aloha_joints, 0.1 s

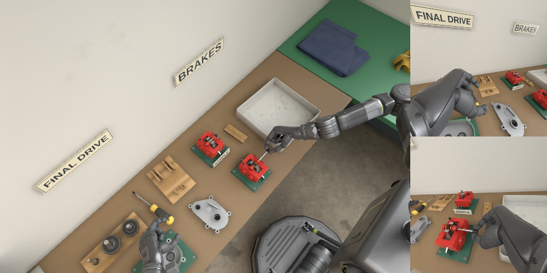R joints 70 60 -80 127 -142 39 -76, 453 -86 908, 5 72 -69, 100 -7 0, 1, tips 16 35 124, 16 58 126, 6 44 66, -10 41 58, -21 41 53. L joints 45 82 -33 91 127 -52 3, 495 387 1016, 5 -71 -71, -99 5 -12, 31, tips 15 -15 125, 15 -78 125, 7 -43 74, -10 -40 66, -21 -39 59. Torso joints 245. Base. Camera 310 411 1904, 32 -33 -89, -73 -69 -1
[0.788, 1.437, -0.571, 1.590, 2.210, -0.905, 0.052, 0.32, 0.015, -0.015, 0.125, 0.015, -0.078, 0.125, 0.007, -0.043, 0.074, -0.010, -0.040, 0.066, -0.021, -0.039, 0.059, 1.221, 1.055, -1.403, 2.219, -2.485, 0.689, -1.323, 0.01, 0.016, 0.035, 0.124, 0.016, 0.058, 0.126, 0.006, 0.044, 0.066, -0.010, 0.041, 0.058, -0.021, 0.041, 0.053, 0.245, 0.000, 0.000, 0.000]

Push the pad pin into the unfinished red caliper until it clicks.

[0.788, 1.437, -0.572, 1.590, 2.211, -0.905, 0.052, 0.32, 0.015, -0.015, 0.125, 0.015, -0.079, 0.125, 0.007, -0.043, 0.074, -0.010, -0.040, 0.066, -0.021, -0.039, 0.059, 1.218, 1.039, -1.399, 2.219, -2.495, 0.705, -1.313, 0.00, 0.016, 0.042, 0.122, 0.017, 0.051, 0.123, 0.006, 0.044, 0.066, -0.010, 0.041, 0.059, -0.021, 0.041, 0.053, 0.245, 0.000, 0.000, 0.000]
